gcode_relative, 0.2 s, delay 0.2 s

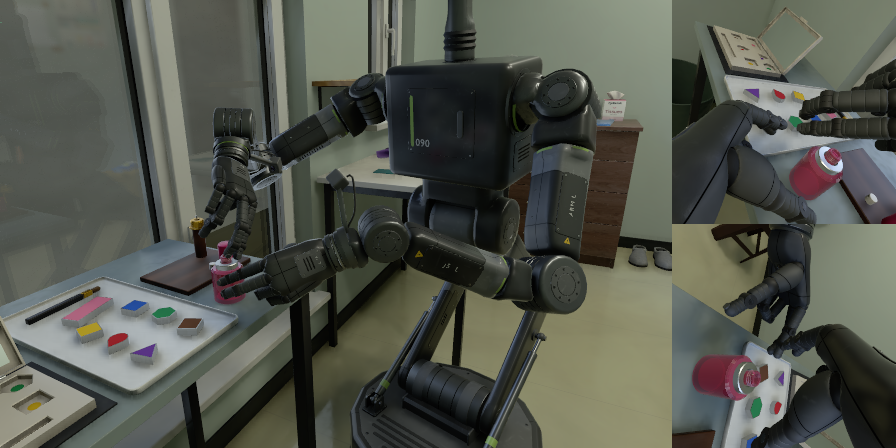R 562 -130 109, 55 -9 -83, 16 99 0, 96, tips 15 -12 123, 24 106 124, 6 106 126, -10 40 66, -21 40 60. L 547 -62 63, 9 -89 -46, -99 -10 0, 95, tips 15 9 124, 24 -100 126, 6 -102 125, -10 -40 66, -22 -39 59. Base. Camera 932 493 369, -69 -65 -32, -68 73 -2

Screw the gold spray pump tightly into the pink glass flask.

T1 G91 G1 X-8.7 Y-25.5 Z10.1 A0.9 B4.1 C-0.9 S74.7
T1 M100 (thumb) -0.1 6.8 -0.5
T1 M100 (index) 0.0 -9.2 0.4
T1 M100 (middle) -0.1 -5.0 0.0
T2 G91 G1 X2.1 Y-22.4 Z-8.5 A0.0 B0.0 C0.0 S74.1
T2 M100 (thumb) 0.0 -5.0 0.0
T2 M100 (index) 0.0 6.0 0.0
T2 M100 (middle) 0.0 7.9 0.0
